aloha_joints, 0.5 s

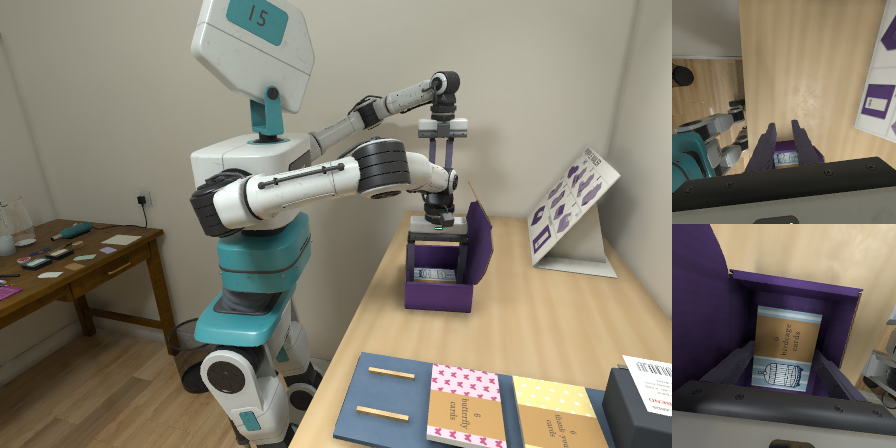R joints 106 8 -113 84 -71 72 -19, 470 -5 17, 0 0 -100, -100 3 0, 104. L joints 116 41 -93 83 -72 106 -46, 491 245 221, -1 0 -100, 100 0 -1, 29. Torso joints 390. Base. Camera 383 -880 498, -17 92 -35, 99 16 -4
[2.022, 0.720, -1.624, 1.450, -1.251, 1.854, -0.804, 0.23, 1.850, 0.142, -1.973, 1.458, -1.240, 1.258, -0.333, 0.81, 0.390, 0.000, 0.000, 0.000]

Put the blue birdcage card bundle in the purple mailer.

[2.022, 0.722, -1.623, 1.453, -1.251, 1.854, -0.802, 0.23, 1.882, 0.150, -1.948, 1.460, -1.218, 1.294, -0.338, 0.93, 0.390, 0.000, 0.000, 0.000]
